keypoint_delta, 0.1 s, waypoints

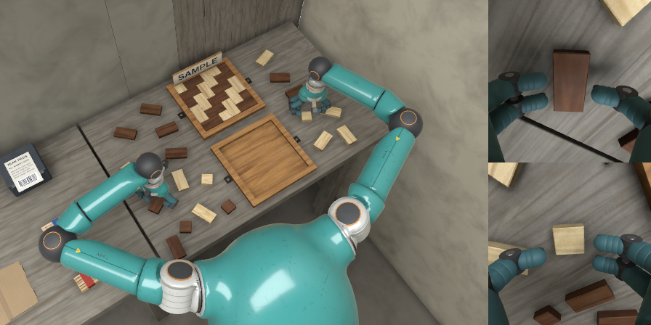R 286 1390 937, 0 100 0, -100 0 -4, 43, tips 0 -31 130, 12 30 131, -12 29 131. L -194 1405 605, 0 100 0, 91 0 -41, 41, tips 0 29 129, 12 -28 131, -12 -28 131. Base. Camera 1423, 4 88 47, 100 -5 0

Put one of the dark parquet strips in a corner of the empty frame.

R500500500495500499504500500t500500499i500500500m500500500 L500509500491500503509500496t500495500i500505500m500505500 B500500500
